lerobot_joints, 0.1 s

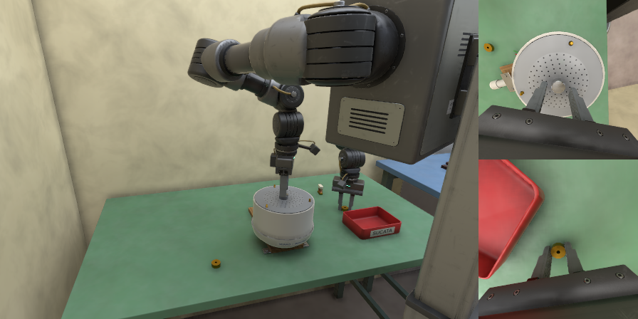R joints 62 39 -123 108 -45 -34 -146, 318 -279 16, 0 0 -100, 89 46 0, 26. L joints 87 2 -116 120 -68 -15 -116, 343 58 192, 0 1 -100, -61 79 0, 42. Torso joints 915. Base. Camera -210 676 596, 73 -58 -35, -62 -78 0
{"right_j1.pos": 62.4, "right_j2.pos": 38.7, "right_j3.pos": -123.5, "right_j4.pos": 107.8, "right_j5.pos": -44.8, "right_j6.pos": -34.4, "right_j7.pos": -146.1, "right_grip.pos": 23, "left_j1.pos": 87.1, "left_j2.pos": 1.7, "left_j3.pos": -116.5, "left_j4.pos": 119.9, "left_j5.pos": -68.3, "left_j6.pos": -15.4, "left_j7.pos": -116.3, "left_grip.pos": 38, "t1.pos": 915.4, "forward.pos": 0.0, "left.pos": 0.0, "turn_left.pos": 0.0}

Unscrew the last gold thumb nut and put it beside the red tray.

{"right_j1.pos": 62.4, "right_j2.pos": 38.5, "right_j3.pos": -123.6, "right_j4.pos": 107.6, "right_j5.pos": -44.7, "right_j6.pos": -34.3, "right_j7.pos": -146.5, "right_grip.pos": 38, "left_j1.pos": 87.1, "left_j2.pos": 1.7, "left_j3.pos": -116.5, "left_j4.pos": 119.8, "left_j5.pos": -68.2, "left_j6.pos": -15.4, "left_j7.pos": -116.4, "left_grip.pos": 39, "t1.pos": 915.4, "forward.pos": 0.1, "left.pos": 0.0, "turn_left.pos": 0.0}
